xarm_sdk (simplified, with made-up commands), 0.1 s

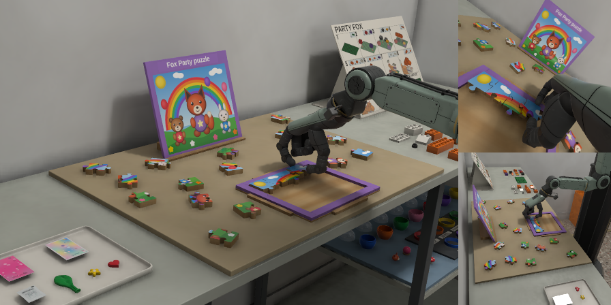R 463 -182 27, 2 4 -100, 87 -50 0, 21, tips 23 28 130, 23 82 131, 8 54 76, -13 51 68. Base. Camera 302 1242 585, 21 -91 -35, -97 -25 6
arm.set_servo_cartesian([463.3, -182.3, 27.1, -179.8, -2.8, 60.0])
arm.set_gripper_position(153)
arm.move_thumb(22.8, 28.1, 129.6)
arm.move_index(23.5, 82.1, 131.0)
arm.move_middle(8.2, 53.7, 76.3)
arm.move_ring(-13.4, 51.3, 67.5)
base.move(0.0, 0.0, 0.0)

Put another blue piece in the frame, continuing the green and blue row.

arm.set_servo_cartesian([463.3, -182.3, 24.0, -179.8, -2.8, 59.9])
arm.set_gripper_position(43)
arm.move_thumb(23.6, 39.6, 125.4)
arm.move_index(24.9, 70.9, 126.4)
arm.move_middle(8.2, 53.8, 77.0)
arm.move_ring(-13.4, 51.4, 67.4)
base.move(-0.2, 0.0, 0.0)
